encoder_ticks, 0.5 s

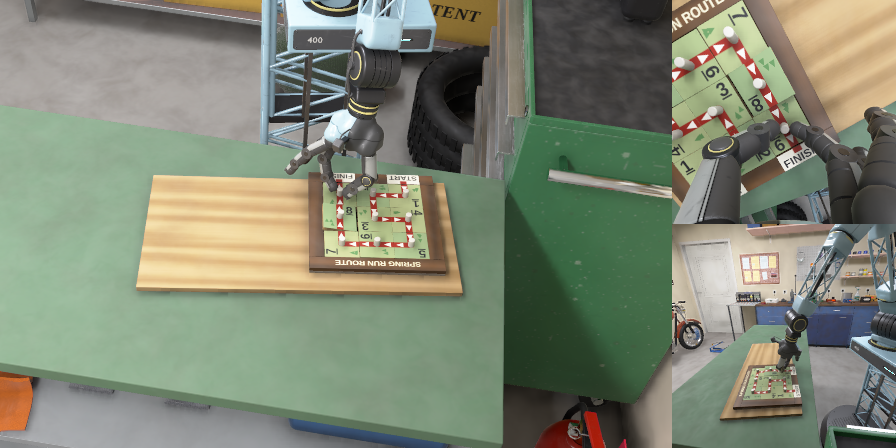R joints -17 24 -17 130 -12 17 139, 595 -37 54, 19 -17 -97, -60 -80 3, 12, tips 0 -18 175, 30 109 168, 0 18 178, -30 110 168. Torso joints 549. Base. Camera 1871 -282 1320, -67 13 -73, 11 99 7
1859,2319,1851,3527,1912,2237,3630,12,0,-18,175,30,109,168,0,18,178,-30,110,168,549,0,0,2048

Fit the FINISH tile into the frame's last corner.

1860,2320,1851,3527,1912,2237,3630,49,0,-42,175,30,123,158,0,31,178,-30,123,158,549,0,0,2048
